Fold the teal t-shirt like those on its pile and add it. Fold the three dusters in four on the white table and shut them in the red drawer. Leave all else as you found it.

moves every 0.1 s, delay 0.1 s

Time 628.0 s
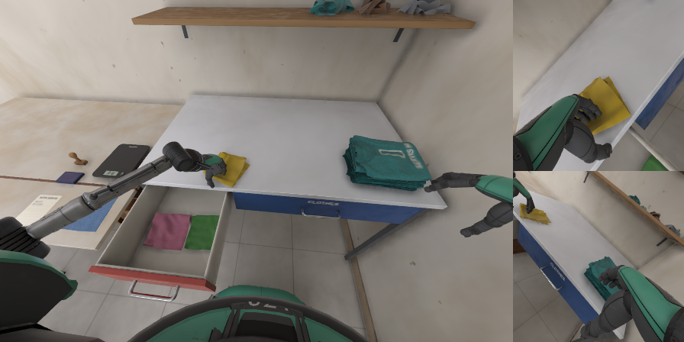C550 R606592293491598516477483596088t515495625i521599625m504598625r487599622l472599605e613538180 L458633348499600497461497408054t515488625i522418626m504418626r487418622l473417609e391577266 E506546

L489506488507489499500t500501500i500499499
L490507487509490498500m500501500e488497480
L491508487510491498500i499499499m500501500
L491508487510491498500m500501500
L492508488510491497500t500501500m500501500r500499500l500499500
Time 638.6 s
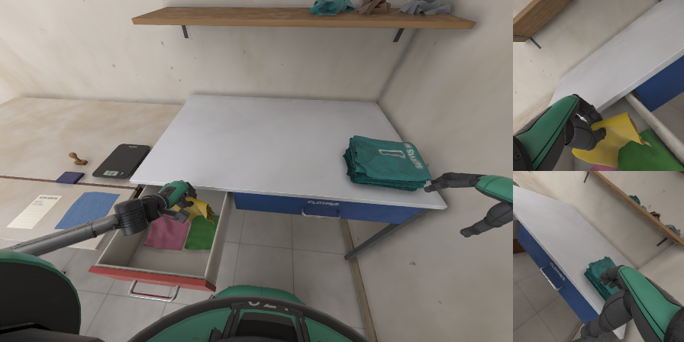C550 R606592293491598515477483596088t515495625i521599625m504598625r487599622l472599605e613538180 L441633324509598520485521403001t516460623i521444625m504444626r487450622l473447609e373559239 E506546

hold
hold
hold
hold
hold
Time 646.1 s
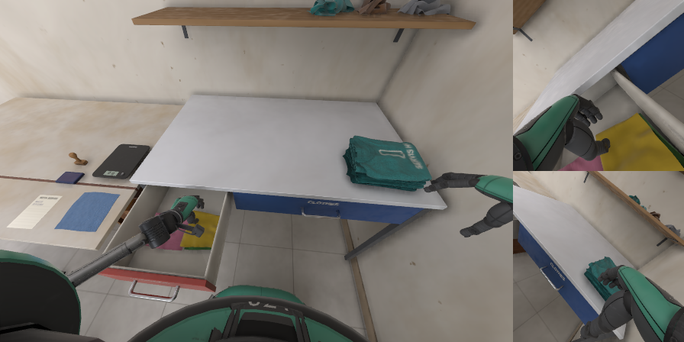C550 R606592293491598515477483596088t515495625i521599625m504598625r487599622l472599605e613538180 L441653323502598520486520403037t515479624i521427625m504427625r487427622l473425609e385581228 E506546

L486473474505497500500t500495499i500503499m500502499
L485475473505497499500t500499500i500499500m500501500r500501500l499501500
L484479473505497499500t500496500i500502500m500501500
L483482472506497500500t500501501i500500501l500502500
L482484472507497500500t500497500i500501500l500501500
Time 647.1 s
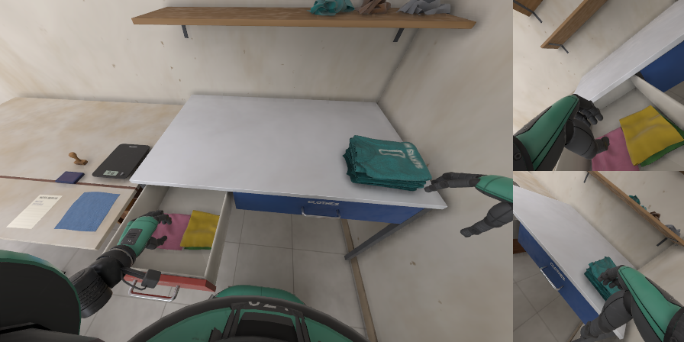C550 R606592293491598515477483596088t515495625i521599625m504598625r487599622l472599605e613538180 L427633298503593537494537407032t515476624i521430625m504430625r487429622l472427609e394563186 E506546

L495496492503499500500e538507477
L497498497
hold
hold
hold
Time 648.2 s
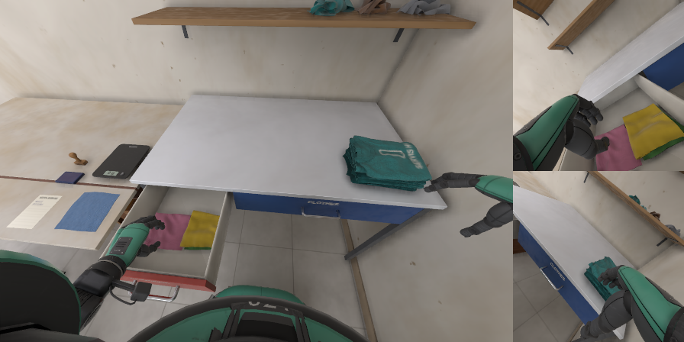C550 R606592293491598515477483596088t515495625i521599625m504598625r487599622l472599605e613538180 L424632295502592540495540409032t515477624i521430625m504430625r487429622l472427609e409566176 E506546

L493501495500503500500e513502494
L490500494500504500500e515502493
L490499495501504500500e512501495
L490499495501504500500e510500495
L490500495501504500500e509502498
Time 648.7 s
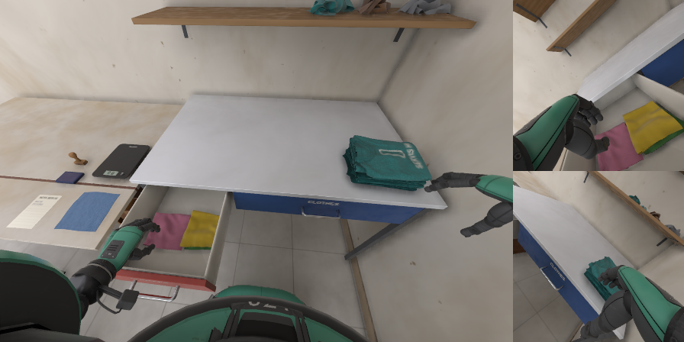C550 R606592293491598516477483596088t515495625i521599625m504598625r487599622l472599605e613538180 L420632292505591540491541409032t515477624i521430625m504430625r487429622l472427609e414566173 E506546

L490500494500505500500e508502497
L486499490501508500500e507499496
L482499485501510500500e509499496
L481499480502512500500e513501496
L484499476502513500500
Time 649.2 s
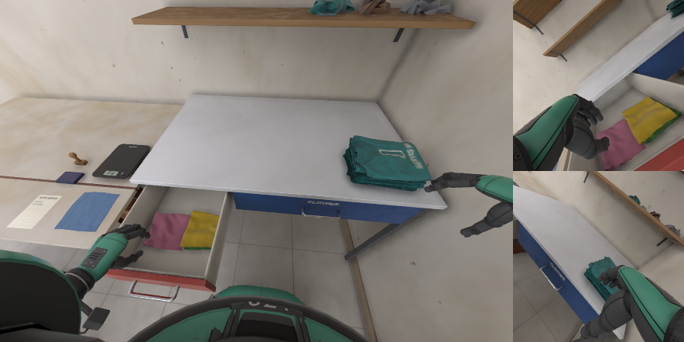C550 R606592293491598516477483596088t515495625i521599625m504598625r487599622l472599605e613538180 L414632287509591540479541411032t515477624i521430625m504430625r487429622l472427609e418567172 E506546

L489500471502512500500
L493501466501509500500
L495504461500506500500e527497492
L496506458500505500500e530498493
L496508461501505500500e525500496
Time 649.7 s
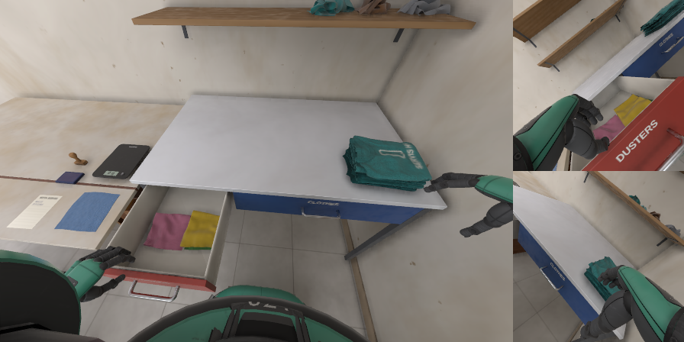C550 R606592293491598515477483596088t515495625i521599625m504598625r487599622l472599605e613538180 L409633271516590540465543417032t515477624i521430625m504430625r487429622l472427609e429566168 E506546

L497510466501505499500l500501500e516500498
L500518473500501499500e513501499
L506529479499494500500i500501500e517501499
L512537485499488500500t500499500m500501500r500501500l500501500e519500499
L516541488500486500500e515502501
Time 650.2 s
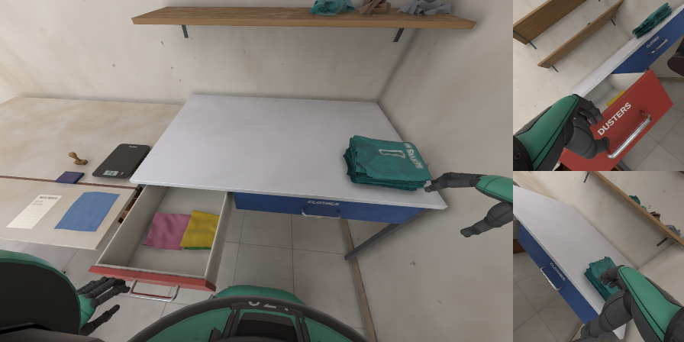C550 R606592293491598515477483596088t515495625i521599625m504598625r487599622l472599605e613538180 L410642256516590541466544417032t515476624i521430625m504430625r487429622l472427609e440566167 E506546

L516538494500488500500e509504502
L515533501499490500500e505506503
L513526507499492500500e501508504
L511522511500492500500e500508504
L509517511500493500500e501508504
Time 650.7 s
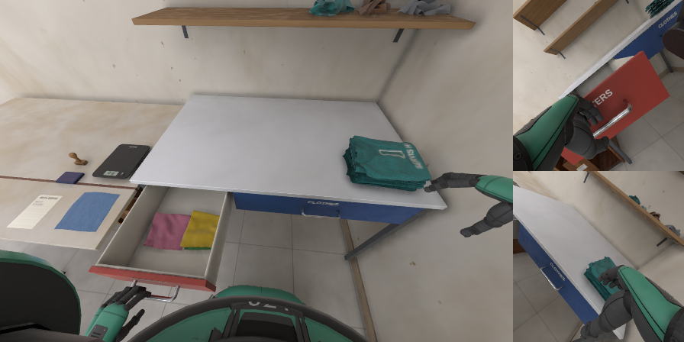C550 R606592293491598516477483596088t515495625i521599625m504598625r487599622l472599605e613538180 L416659256508590544482544412030t515476624i521431625m504431625r487430621l472428609e444569168 E506546

L507512509500493500500e504506503
L505507505499494500500e505503502
hold
hold
Li500501500l500501500
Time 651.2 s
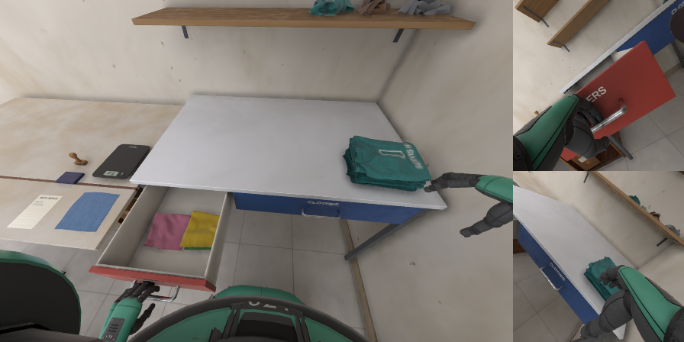C550 R606592293491598516477483596088t515495625i521599625m504598625r487599622l472599605e613538180 L419664259504590544491544411030t515476624i521431625m504431625r487430621l472428609e445571169 E506546

Lt500498500r500502500l500502500
Lt500493499i500504499m500502500
Lt500498500i500502500m500501500
Lt500494499i500504500m500502500r500503500l500503500
Lt500501500i500499500m499500500
Lt500495499i500502499m500502500
L500500501t500501501i500500501m500502500
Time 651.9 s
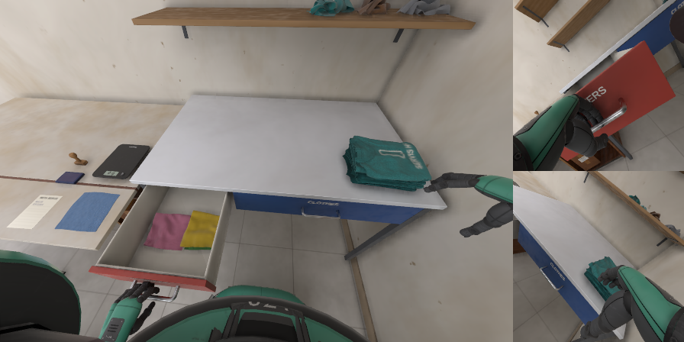C550 R606592293491598515477483596088t515495625i521599625m504598625r487599622l472599605e613538180 L419663259504590544491544411022t515470624i521435625m504433625r487434621l472432609e445571169 E506546

Lt500498500i500502500m500501500
Lt501493498i500505499m500502499
Lt500501500i500501500m500500501
Lt500502500m500500501r500502500l500502500
Lt500499500i500501500m500501500
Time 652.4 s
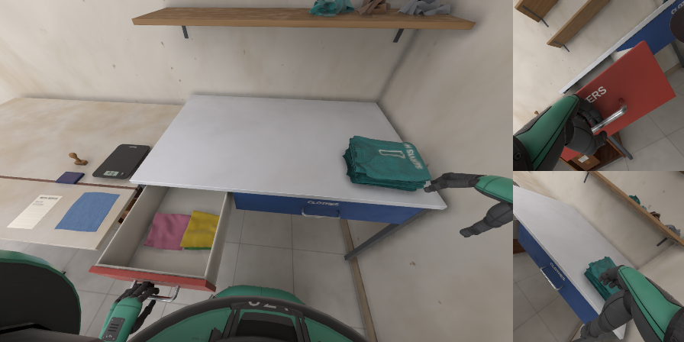C550 R606592293491598515477483596088t515495625i521599625m504598625r487599622l472599605e613538180 L419664259504590544491544411016t516467623i521437625m504434625r487435621l473432609e445572169 E506546

Lt500501501i500501500m500503500
Lt500498500i500502499m500502499r500503500l500503500
Lt499501501i500501500m500502500
Lt500497499i500502499
Lt501491497i500505499m500503499
Lt502484494i500508497m500505498r501503499
Lt501488496i500507498l500504500
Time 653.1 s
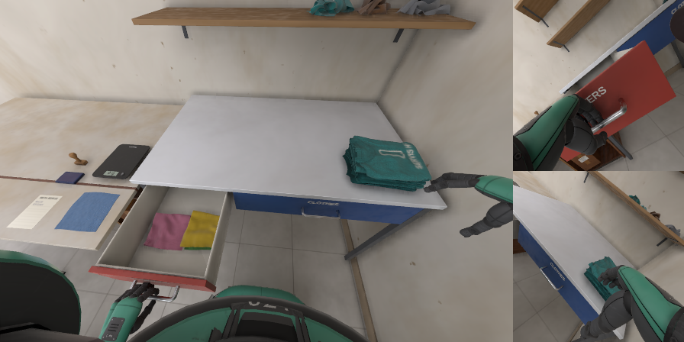C550 R606592293491598515477483596088t515495625i521599625m504598625r487599622l472599605e613538180 L419664259504590544491544411011t516465623i521440624m504438625r487438622l473437609e445572169 E506546

Lt500493498m500502499
Lt500497500i499504499m500501500
Ll500501500
Lt501490496i499507498m500503499
hold
Lt502482492i500511496m501504498r500503499l501502499
Li500512495m501504498
Lt502481491i500512495m500505498r500504499
Lt502480490i499514495m500506498l500501500
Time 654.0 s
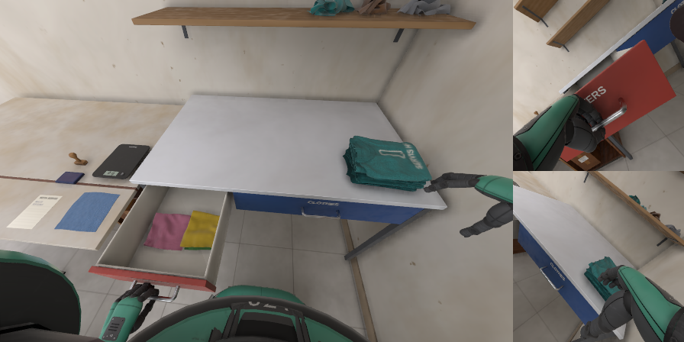C550 R606592293491598515477483596088t515495625i521599625m504598625r487599622l472599605e613538180 L419664259504590544490544411000t516458621i521443624m504442624r488440621l473439609e445572169 E506546

hold
Lr500504499
Lt502479490i500514494m500506498l501502500
hold
Li500515494
L500498499
L500498503
L501498509e491501500
L501497515e484501500
L502496521t503477489i498510496m500501500r500502499l500503499e478501501
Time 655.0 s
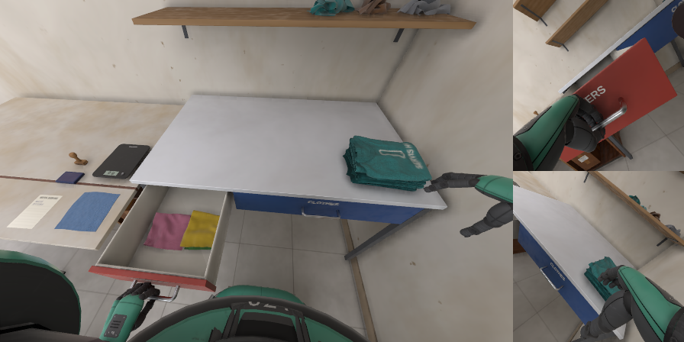C550 R606592293491598516477483596088t515495625i521599625m504598625r487599622l472599605e613538180 L419664261504590543490543410000t516458622i522448623m504447622r488443621l473440609e444572170 E506546

L503495528502500500500i498509496m500502499l499501500e478505504
L503495534e480509507
L504495539l500501500e485514510
L504495543501500499500i499509496m500501500e484517513
L505495545502500499500e480518515
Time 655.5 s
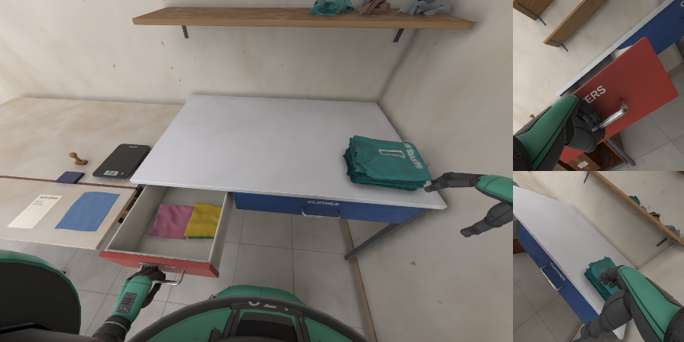C550 R606592293491598516477483596088t515495625i521599625m504598625r487599622l472599605e613538180 L420665273504590544491544411000t515459622i521450623m504449621r488444620l473441609e436575172 E506546

L505495545
L505495544t504475489l500501500
L504495545502501500500i499509496m500501500
L505495545
L505495546502500500500t504474488i499510496l499502500
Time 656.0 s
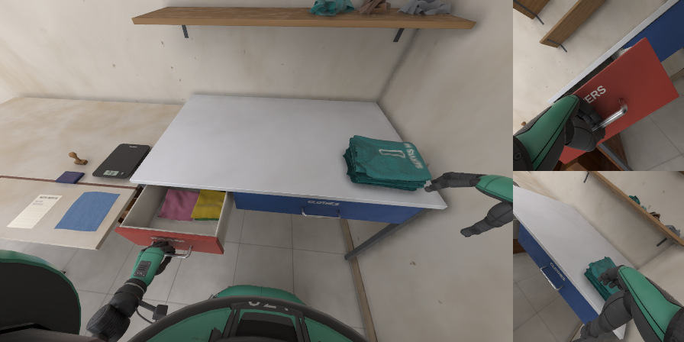C550 R606592293491598516477483596088t515495625i521599625m504598625r487599622l472599605e613538180 L422664292505589546490546412000t515458623i521450623m504450622r488444620l473441609e427584181 E506546

L505495546m500502499
L505494545502500499500t505474487i499511495
L504495542l501503499
L504495539502500500500
L504495536502500500500
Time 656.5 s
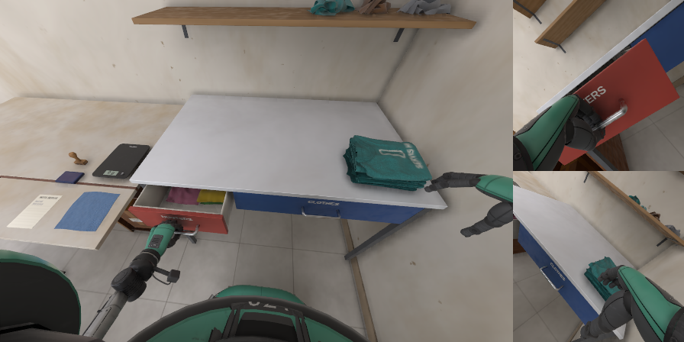C550 R606592293491598516477483596088t515495625i521599625m504598625r487599622l472599605e613538180 L424664311505588548491548413000t515459623i519450623m504451622r488444620l472443609e417592193 E506546

L504494534l500502500
L503494532t504474487l501502500
L503494530502500500500
L503494526l501503499
L503494523
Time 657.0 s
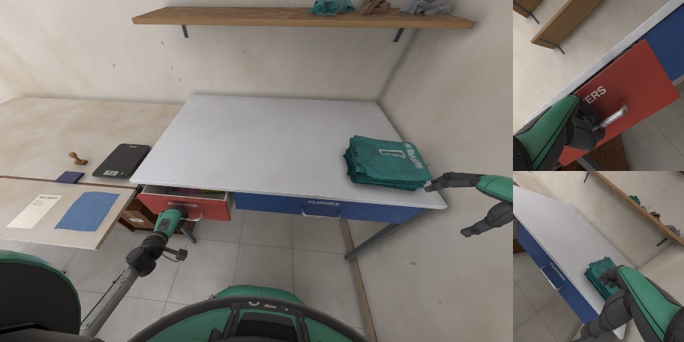C550 R606592293491598516477483596088t515495625i521599625m504598625r487599622l472599605e613538180 L426664325505587549490550414000t514459623i519450623m504451622r488444620l472443610e412596205 E506546

L502494520
L502494519
L502494517e496502513
L502494515e497502512
L502494513
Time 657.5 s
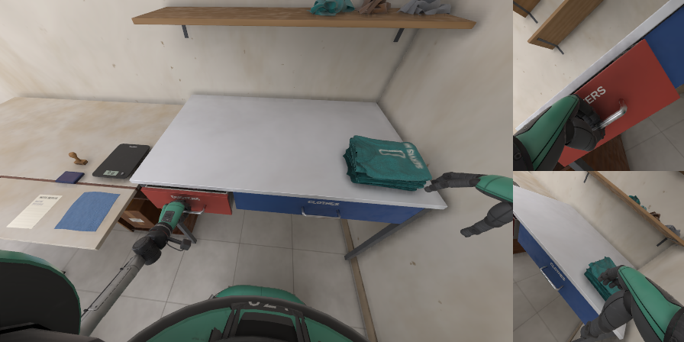C550 R606592293491598516477483596088t515495625i521599625m504598625r487599622l472599605e613538180 L426664332505587550490550414000t514459623i519450623m504451622r488444620l472443609e410598212 E506546

L501494511
hold
hold
hold
L501494508
L501493510
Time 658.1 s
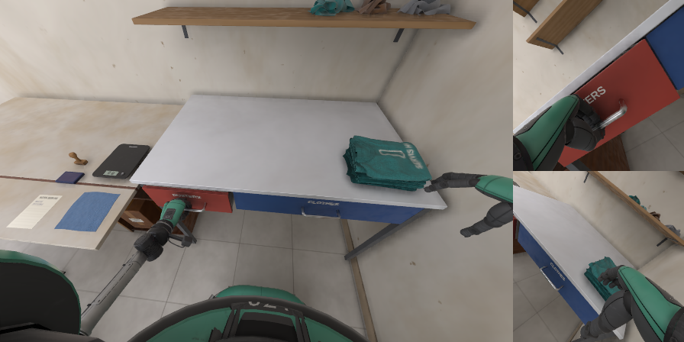C550 R606592293491598516477483596088t515495625i521599625m504598625r487599622l472599605e613538180 L427664334505587550490550414000t514459623i519450623m504451622r488444620l472443609e410599214 E506546

L502493512
L502493511
L502493511
L501493510
L501493510
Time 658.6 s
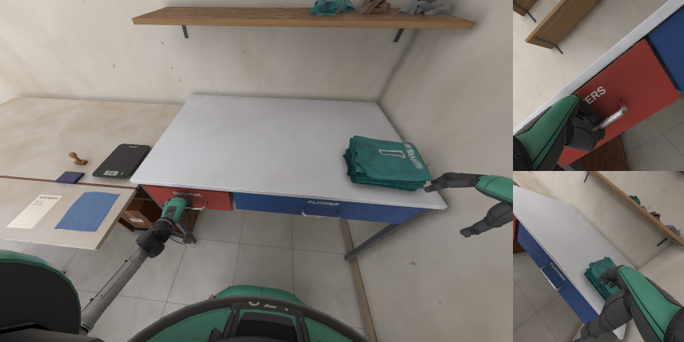C550 R606592293491598515477483596088t515495625i521599625m504598625r487599622l472599605e613538180 L427664336505587550490550414000t514459623i519450623m504451622r488444620l472443609e409599216 E506546

L501493509
L501493509
L501493509
hold
L501493506
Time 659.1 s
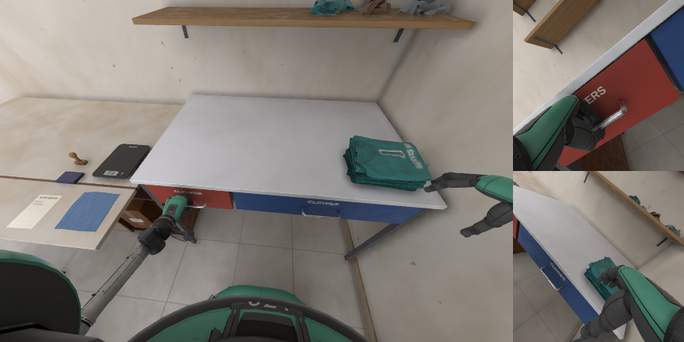C550 R606592293491598516477483596088t515495625i521599625m504598625r487599622l472599605e613538180 L427664338505587550490550414000t514459623i519450623m504451622r488444620l472443609e408599218 E506546

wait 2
L501493506
L501493507
L501493508
L501493509
L502493509
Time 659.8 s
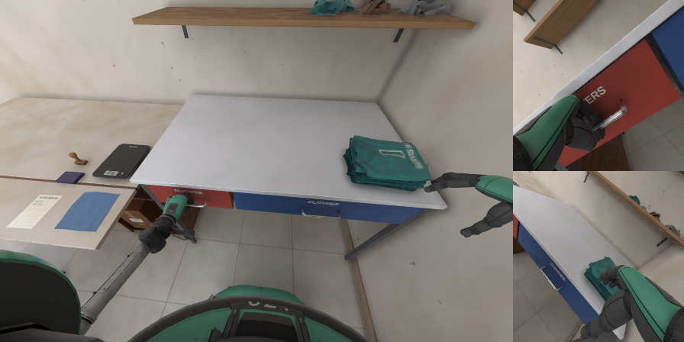C550 R606592293491598516477483596088t515495625i521599625m504598625r487599622l472599605e613538180 L427664339505587550490550414000t514459623i519450623m504451622r488444620l472443609e408599219 E506546

hold
L501493508
L501493508501500499500
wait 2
L501493506t505473487m500501500
L501493505t504480491i501506497m500498501r500499501l501500500
